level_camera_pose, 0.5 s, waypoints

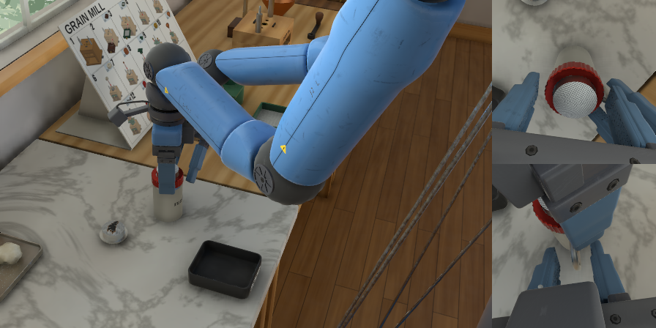R -82 721 950, -25 70 -67, -94 0 35, 36. L -100 687 901, -1 100 0, -4 0 100, 74. Base. Camera 783, 4 59 81, 100 -7 0
R480680488475570433406500535036 L475672475499600500496500600074 B500500500

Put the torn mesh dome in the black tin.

R482673494475570433406501535059 L475661475
